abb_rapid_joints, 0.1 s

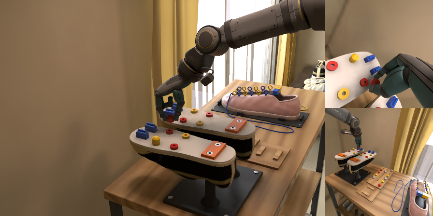R joints -32 29 -28 85 36 36 -35, 592 143 199, 0 0 -100, 92 40 0, 6, tips 10 25 105, 13 51 105, 5 38 53. Torso joints 583. Base. Camera 142 851 612, 50 -76 -42, -85 -53 -6
MoveAbsJ [-32.0,29.2,-27.6,85.3,35.9,35.6,-35.3], vmax, fine, tool0;
g_MoveTo 6.3;
Set_thumb [10.4,25.4,104.7];
Set_index [13.3,50.9,105.5];
Set_middle [5.4,37.6,52.5];
Set_torso [583.0];
Set_base [0.0,0.0,0.0];

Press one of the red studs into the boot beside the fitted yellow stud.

MoveAbsJ [-32.5,29.7,-27.1,86.0,36.1,34.4,-35.1], vmax, fine, tool0;
g_MoveTo 0.0;
Set_thumb [10.6,36.6,101.5];
Set_index [14.8,41.8,102.2];
Set_middle [5.4,37.5,53.1];
Set_base [-0.1,0.1,0.0];
